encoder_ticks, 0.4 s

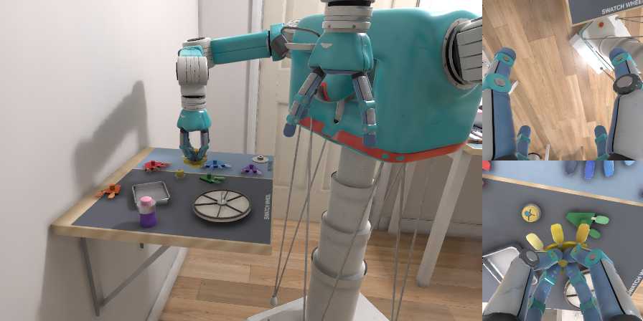R joints 71 45 -71 107 -100 87 142, 419 -149 86, -1 0 -100, -40 92 0, 7, tips 0 -9 122, 10 0 122, 0 11 123, -10 0 123. L joints 79 71 -51 132 -72 99 -10, 323 238 264, -1 0 -100, 0 -100 0, 126, tips 0 73 123, 73 0 123, 0 -73 123, -73 0 123. Torso joints 444. Base. Camera 632 583 383, -40 -84 -38, -91 41 3
2854,2560,1238,3265,908,3037,3663,7,0,-9,122,10,0,122,0,11,123,-10,0,123,2945,2858,1469,3547,1233,3177,1936,126,0,73,123,73,0,123,0,-73,123,-73,0,123,444,0,0,2048

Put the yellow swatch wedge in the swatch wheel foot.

2905,2395,1215,3193,896,3049,3676,0,0,1,116,-5,0,114,0,-7,113,5,0,114,2946,2857,1470,3547,1234,3177,1937,126,0,73,123,73,0,123,0,-73,123,-73,0,123,444,0,0,2048
